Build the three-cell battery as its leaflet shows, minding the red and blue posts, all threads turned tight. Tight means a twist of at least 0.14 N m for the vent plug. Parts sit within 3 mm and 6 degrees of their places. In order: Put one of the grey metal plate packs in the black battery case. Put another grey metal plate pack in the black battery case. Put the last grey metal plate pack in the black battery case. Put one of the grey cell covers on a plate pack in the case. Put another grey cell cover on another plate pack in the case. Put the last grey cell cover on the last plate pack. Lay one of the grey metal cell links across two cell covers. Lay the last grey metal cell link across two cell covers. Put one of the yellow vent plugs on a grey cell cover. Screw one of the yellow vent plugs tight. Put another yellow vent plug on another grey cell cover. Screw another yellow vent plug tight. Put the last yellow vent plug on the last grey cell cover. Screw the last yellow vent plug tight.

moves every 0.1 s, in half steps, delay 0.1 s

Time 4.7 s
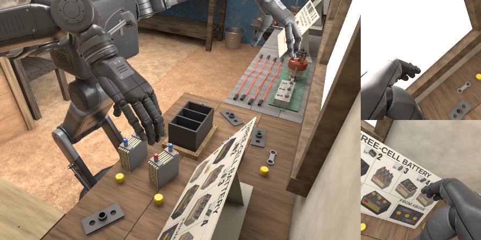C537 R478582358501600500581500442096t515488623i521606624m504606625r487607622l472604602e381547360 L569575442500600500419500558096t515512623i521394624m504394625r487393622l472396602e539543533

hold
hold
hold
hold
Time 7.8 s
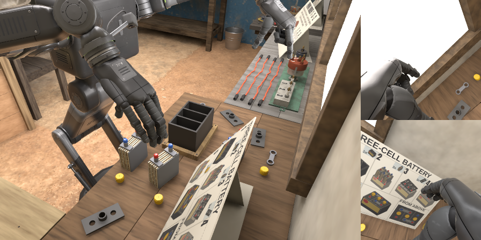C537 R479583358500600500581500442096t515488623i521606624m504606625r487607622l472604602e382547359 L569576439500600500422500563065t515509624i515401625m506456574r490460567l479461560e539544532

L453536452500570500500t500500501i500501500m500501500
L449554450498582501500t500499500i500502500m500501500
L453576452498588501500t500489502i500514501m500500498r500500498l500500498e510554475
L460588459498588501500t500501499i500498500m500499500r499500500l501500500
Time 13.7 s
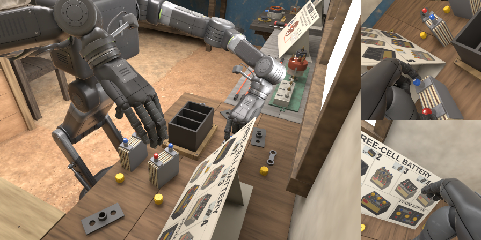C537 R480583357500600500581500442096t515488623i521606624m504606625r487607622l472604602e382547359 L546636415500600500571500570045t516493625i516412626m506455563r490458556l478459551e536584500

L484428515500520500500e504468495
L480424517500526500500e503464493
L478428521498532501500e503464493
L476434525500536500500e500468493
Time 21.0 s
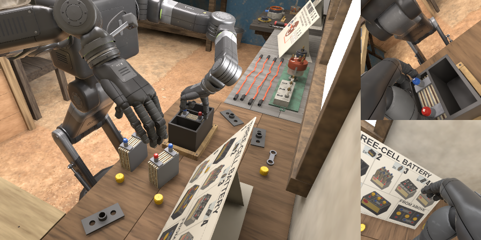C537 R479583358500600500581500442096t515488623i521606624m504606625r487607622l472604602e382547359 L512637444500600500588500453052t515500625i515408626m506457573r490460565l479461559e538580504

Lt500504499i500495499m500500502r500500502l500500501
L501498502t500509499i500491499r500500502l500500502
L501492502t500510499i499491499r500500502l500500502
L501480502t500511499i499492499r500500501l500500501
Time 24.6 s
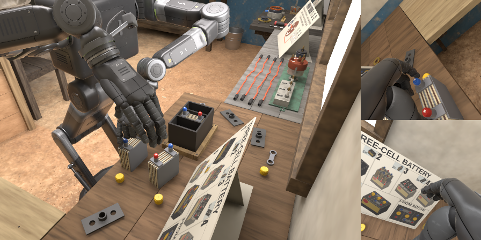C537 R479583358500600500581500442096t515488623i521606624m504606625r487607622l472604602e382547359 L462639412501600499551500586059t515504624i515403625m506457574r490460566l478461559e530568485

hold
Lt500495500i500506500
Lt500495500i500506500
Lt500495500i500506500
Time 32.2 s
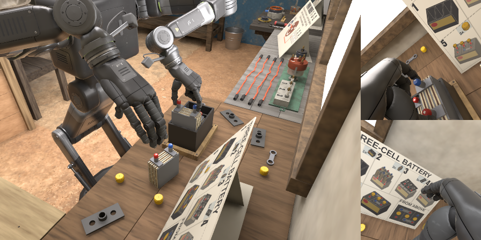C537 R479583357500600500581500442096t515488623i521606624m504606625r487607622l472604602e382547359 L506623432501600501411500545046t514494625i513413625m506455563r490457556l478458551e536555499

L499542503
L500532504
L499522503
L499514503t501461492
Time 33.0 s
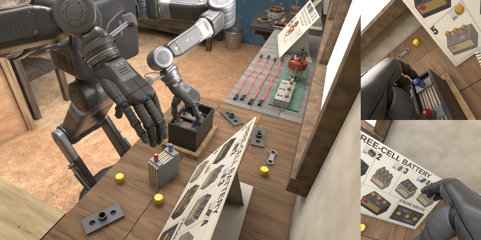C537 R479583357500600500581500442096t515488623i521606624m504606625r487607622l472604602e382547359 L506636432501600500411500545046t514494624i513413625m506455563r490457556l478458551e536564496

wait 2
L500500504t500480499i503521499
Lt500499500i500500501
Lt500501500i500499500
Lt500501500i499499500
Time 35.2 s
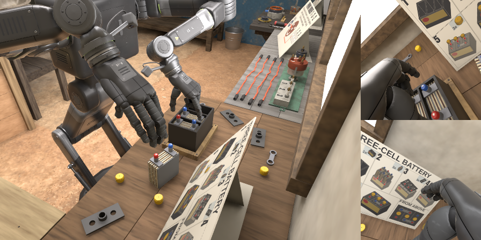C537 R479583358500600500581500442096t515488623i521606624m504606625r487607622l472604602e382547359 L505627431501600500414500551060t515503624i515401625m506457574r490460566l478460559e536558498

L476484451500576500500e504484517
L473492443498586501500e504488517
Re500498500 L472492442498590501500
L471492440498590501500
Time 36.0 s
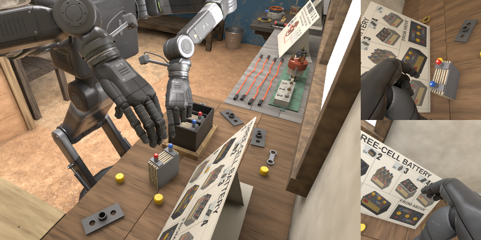C537 R479583358500600500581500442096t515488623i521606624m504606625r487607622l472604602e382547359 L495624409501600501507499600060t515504624i515402625m506457574r490460566l479461559e536553499

L477494453497570502500e487540461
L476500456497568502500e489574457
L479508459498566501500e481578452
L482516469500554500500
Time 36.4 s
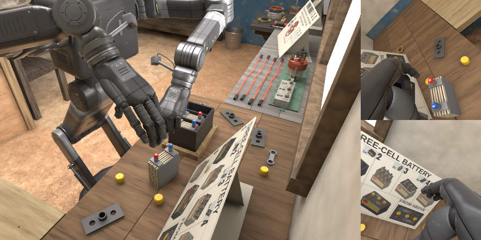C537 R479583357500600500581500442096t515488623i521606624m504606625r487607622l472604602e382547359 L491623400500600500548500588060t515504624i515402625m506457574r490460566l479461559e533559491

L490520480497534499500
L495528496
L497514502500504500500
hold
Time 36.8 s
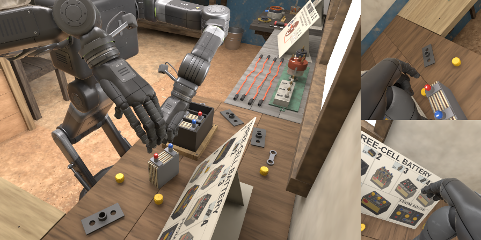C537 R479583357500600500581500442096t515488623i521606624m504606625r487607622l472604602e382547359 L488628395500600500569501573059t515504624i515402625m506457574r490460566l479461559e530570485

hold
L501498502
L501500502
L501512502
L501526502499500498500
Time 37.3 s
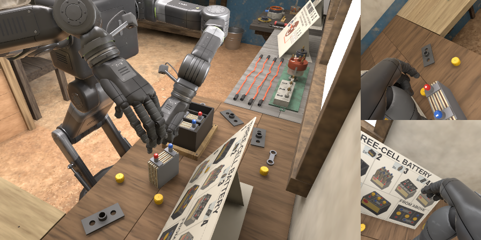C537 R479583358500600500581500442096t515488623i521606624m504606625r487607622l472604602e382547359 L488628395500600500569500572059t515504624i515402625m506457574r490460566l479461559e530570484

L501534502
L501534502
L499532503
L499526503
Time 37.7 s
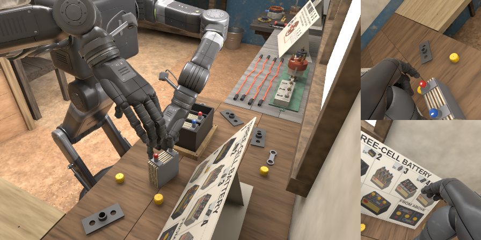C537 R479583358500600500581500442096t515488623i521606624m504606625r487607622l472604602e382547359 L489635395500600500569500572059t515504624i515402625m506457574r490460566l479461559e529574484

L499514503
L499504503
hold
Lt500496500i500504500
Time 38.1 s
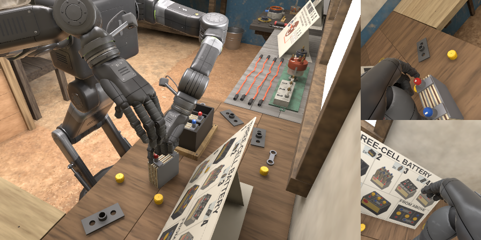C537 R479583358500600500581500442096t515488623i521606624m504606625r487607622l472604602e382547359 L489639395500600500569500572059t515504624i515402625m506457574r490460566l479461559e529576484

Lt500494500i500506500
Lt500494500i500506500
Lt500494500i500506500
Lt500494500i500506500
Lt500494500i500501500
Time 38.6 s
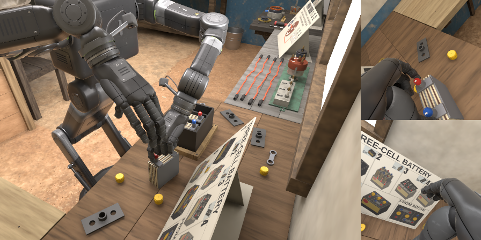C537 R479583357500600500581500442096t515488623i521606624m504606625r487607622l472604602e382547359 L489639395500600500569500572048t515496624i515410625m506457574r490460566l479461559e529576484

Lt500492501i501508501m500500499
Lt501478499i502523499m500500497r500500497l500499498
Lt502464495i503537495l501500497
Lt503461493i504540493m500500497r500500497l501500497
Lm500500497r500500497l501500497
Lt503461493m500500497r500500497
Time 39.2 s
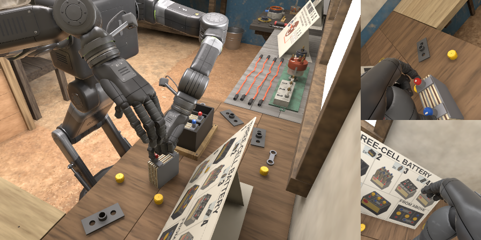C537 R479583357500600500581500442096t515488623i521606624m504606625r487607622l472604602e382547359 L489638395500600500569500572045t515494625i515412625m506457571r490460563l479461557e529576484

Lm500500497r500500497l500500498
Lm500500497r500500497l500500498
hold
Lm500500497r500499498l500499498
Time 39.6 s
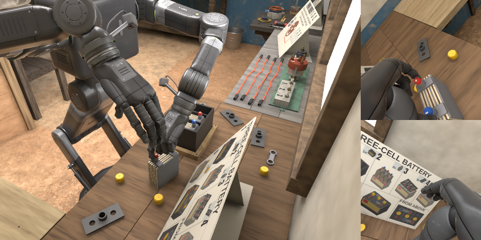C537 R479583357500600500581500442096t515488623i521606624m504606625r487607622l472604602e382547359 L489638395500600500569500573044t515493625i516412625m506456567r491460559l479461554e529576484

hold
L498496504
L498492504m500499498r499499499l500499499
L499488503e500490500
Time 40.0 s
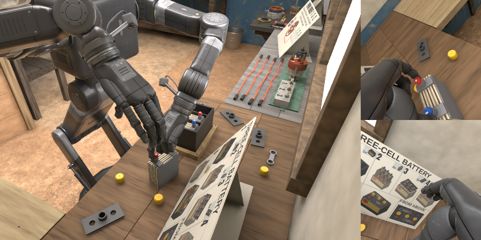C537 R479583357500600500581500442096t515488623i521606624m504606625r487607622l472604602e382547359 L489638395500600500569500572044t515493625i516412625m506456564r491459558l479460552e529576484

L499478503e501482497
L500466504498504501500r500499499l500499499
L504450510498508501500
L506436517497512499500
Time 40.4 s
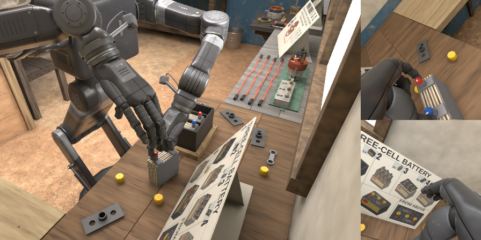C537 R479583357500600500581500442096t515488623i521606624m504606625r487607622l472604602e382547359 L489636395500600500570500571045t515494625i517412626m506455563r490458556l478458551e529574484

L511420524499518498500
L512412530500526500500
L517410537501532502500
L520414546501536502500t504461492i502539492r500499500e509472513
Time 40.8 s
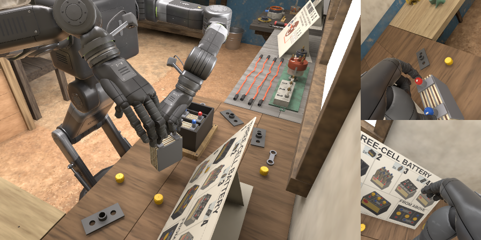C537 R479583358500600500581500442096t515488623i521606624m504606625r487607622l472604602e382547359 L491624399501600499578500563045t515494625i517412626m506455563r490458556l478458551e531570487

L522416550500538500500e509470518
L525418553500540500500e508472516
L525428558501540502500e507476515
L529434560501540502500e507476519
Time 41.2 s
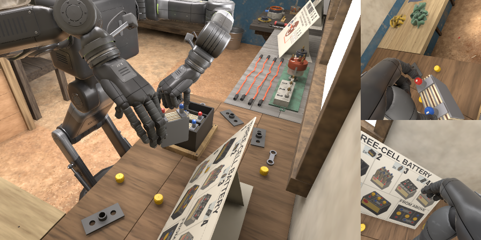C537 R479583358500600500581500442096t515488623i521606624m504606625r487607622l472604602e382547359 L496608410500600499593500537045t516493625i516412625m506455563r490457556l478458551e534565491

L532444565500540500500e508478521
L534456571502542499500e510488527
L535466577502542499500e511490529
L537476583503542501500e514498536
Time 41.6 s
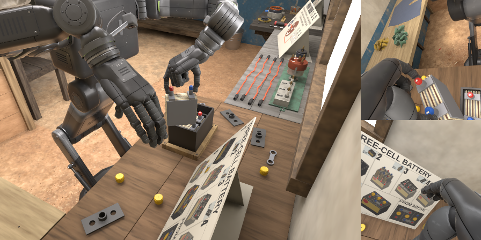C537 R479583357500600500581500442096t515488623i521606624m504606625r487607622l472604602e382547359 L502599422500600498600500509045t516493625i515412625m506455563r490457556l478458551e536562496

L539482584503540501500e513496539
L539492587503540501500e513506539
L538496582502540499500e512502545
L537512581502538499500e511512540
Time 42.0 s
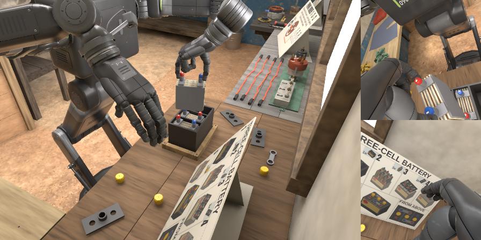C537 R480583358500600500581500442096t515488623i521606624m504606625r487607622l472604602e382546359 L510597439499600498598500481045t517493625i515412625m506455563r490457556l478458551e539562505

L533518569503534501500e509512537
L526524559503530501500e507508533
L518526543503522501500e505496526
L512522530502516499500e502492515
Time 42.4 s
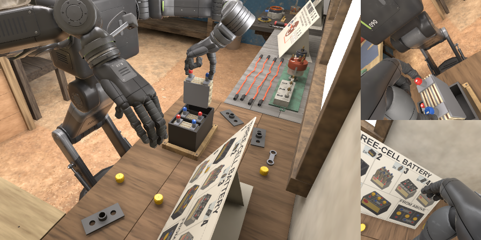C537 R479583358500600500581500442096t515488623i521606624m504606625r487607622l472604602e382547359 L517603451499600499591500459045t517493625i516412626m506455563r490457556l478458551e541565513

L507518519502510499500e502498506
L502512511e500502504
hold
L498494504
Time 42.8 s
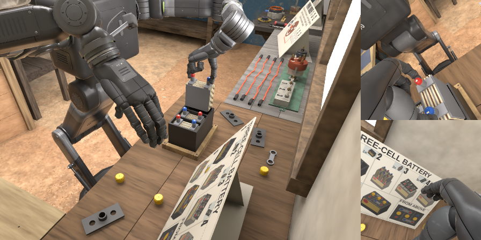C537 R479583358500600500581500442096t515488623i521606624m504606625r487607622l472604602e382547359 L518608454499600500589500454045t517493625i515412626m506455563r490457556l478458551e542565515

hold
hold
hold
hold
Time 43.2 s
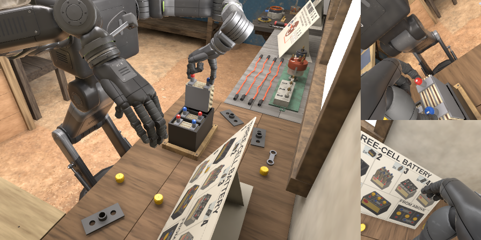C537 R479583358500600500581500442096t515488623i521606624m504606625r487607622l472604602e382547359 L518608454499600500589500454045t517493625i515412625m506455563r490457556l478458551e542565515

L499492503500502500500
L499494503t501461492
L499496503500502500500
L498494504
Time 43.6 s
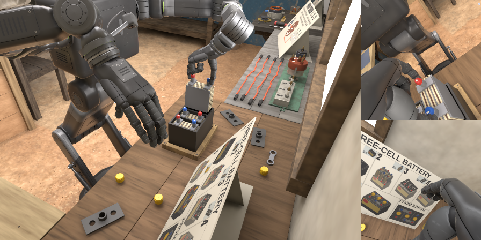C537 R479583358500600500581500442096t515488623i521606624m504606625r487607622l472604602e382547359 L518609454499600500588501453045t517493625i515412625m506455563r490457556l478458551e542565515

L498494504500502500500
L498494504
L499498503
L499502503
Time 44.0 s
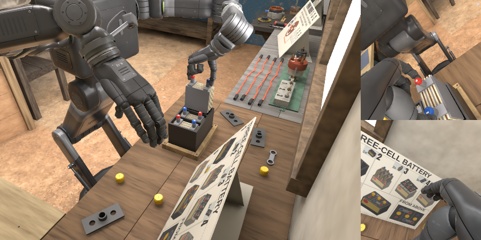C537 R479583358500600500581500442096t515488623i521606624m504606625r487607622l472604602e382547359 L518610455499600500588501452045t516493625i515412625m506455563r490457556l478458551e542566515

L499504503
L498504504
L498500504
hold
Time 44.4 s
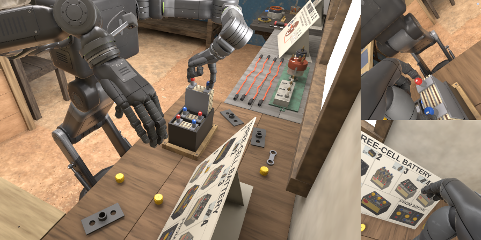C537 R479583358500600500581500442096t515488623i521606624m504606625r487607622l472604602e382547359 L518612455499600500588501453045t516493625i515412625m506455563r490457556l478458551e542567515

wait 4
L498488501
hold
hold
hold
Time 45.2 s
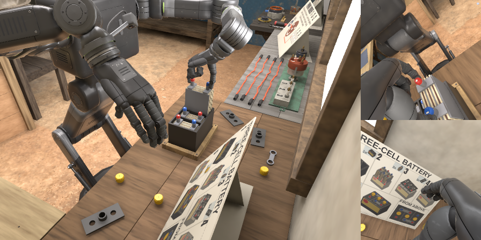C537 R479583358500600500581500442096t515488623i521606624m504606625r487607622l472604602e382547359 L518613455499600500588501452045t516493625i515412625m506455563r490457556l478458551e542567515

L498504504
L497520502e500508500
L497532502e500514500
L496534500e500514496
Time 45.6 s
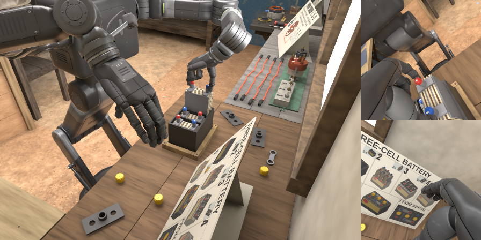C537 R479583358500600500581500442096t515488623i521606624m504606625r487607622l472604602e382547359 L518615455499600500588501453045t516493625i515412625m506455563r490457556l478458551e542568515

L497538502e499520498
L498542501e498522497
L499542503e498522497
L498542504e498522497
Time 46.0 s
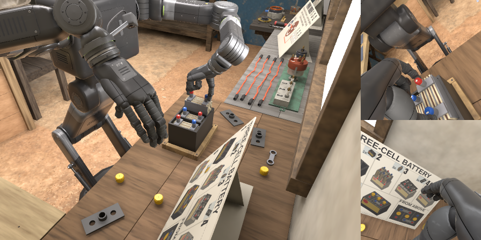C537 R479583358500600500581500442096t515488623i521606624m504606625r487607622l472604602e382547359 L518626454499600500588501453045t516493625i515412625m506455563r490457556l478458551e541573515

L497534502e498518497
L498522501e498512497
L498514501e498508497
L498510504e499506498
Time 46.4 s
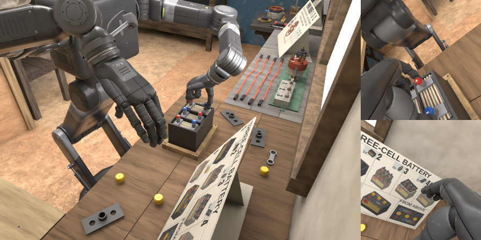C537 R480583358500600500581500442096t515488623i521606624m504606625r487607622l472604602e382547359 L518634454499600500588501453045t516493625i515412625m506455563r490457556l478458551e541577514

L498502504e500500500
L499494503e500500500
Le500498500
hold
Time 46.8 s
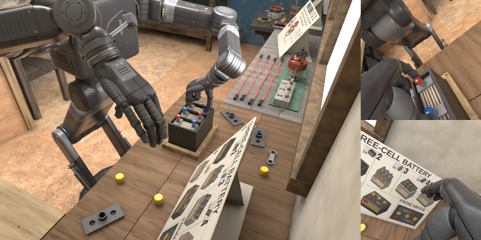C537 R479583358500600500581500442096t515488623i521606624m504606625r487607622l472604602e382547359 L517636454499600500588500453045t516493625i515412625m506455563r490457556l478458551e541578514

hold
L498500501t501480499i501521499
Lt500501500i500501500
Li500499500
Lt500501500i500499500
Lt500501500i500498500
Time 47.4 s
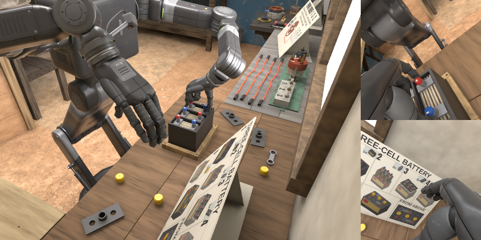C537 R479583358500600500581500442096t515488623i521606624m504606625r487607622l472604602e382547359 L517636454499600500588500452048t516496625i515410625m506455563r490457556l478458551e541578514

Lt500502500i500498500
Lt499506500i500495500m500501504r500501502l500501503
Lt499504500m500501507r500502506
L500496504t499504500i500496500m500502507r500501505l501502506
